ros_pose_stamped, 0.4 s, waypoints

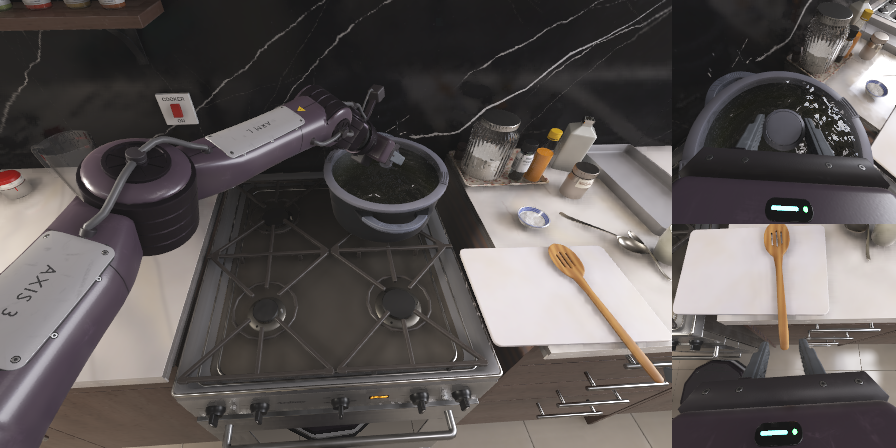R 310 -542 978, 56 8 -82, 13 -99 0, 42. L 769 -124 1066, 54 -55 -64, -71 -70 0, 55. Base. Head 0 46. Camera 137 -4 1486, 70 0 -72, 0 -100 0
right_pose: {position: {x: 0.3102, y: -0.5423, z: 0.9777}, orientation: {x: -0.953, y: -0.062, z: -0.297, w: 0.020}}
right_gripper: {position: 0.0421}
left_pose: {position: {x: 0.7688, y: -0.1236, z: 1.0661}, orientation: {x: 0.836, y: -0.350, z: 0.391, w: 0.163}}
left_gripper: {position: 0.0551}
base: {forward: 0.0000, left: 0.0000, turn_left: 0.000}
head: {pan: 0.001, tilt: 0.798}

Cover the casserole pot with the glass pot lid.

right_pose: {position: {x: 0.3100, y: -0.5426, z: 0.9776}, orientation: {x: -0.952, y: -0.064, z: -0.300, w: 0.019}}
left_pose: {position: {x: 0.7689, y: -0.1240, z: 1.0680}, orientation: {x: 0.837, y: -0.348, z: 0.390, w: 0.162}}
left_gripper: {position: 0.0761}
base: {forward: 0.0000, left: 0.0001, turn_left: 0.000}
